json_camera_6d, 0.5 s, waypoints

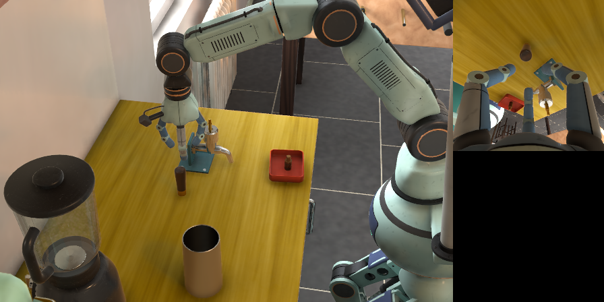R -104 -13 1397, 4 77 63, -8 -63 77, 51, tips 0 -33 147, 29 16 147, -29 17 147. Base. Camera 1906, -1 -78 -63
{"arm": {"position": [-0.104, -0.013, 1.397], "rotation": [-0.996, 0.076, -0.036, -0.076, -0.628, 0.774], "gripper": 0.051, "thumb": [0.000, -0.033, 0.147], "index": [0.029, 0.016, 0.147], "middle": [-0.029, 0.017, 0.147]}, "base": [0.000, 0.000, 0.000]}

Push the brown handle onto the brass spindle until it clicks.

{"arm": {"position": [-0.114, 0.024, 1.405], "rotation": [-0.991, 0.104, -0.082, -0.129, -0.618, 0.776], "gripper": 0.051, "thumb": [0.000, -0.033, 0.147], "index": [0.029, 0.016, 0.147], "middle": [-0.028, 0.017, 0.147]}, "base": [0.000, 0.000, 0.000]}
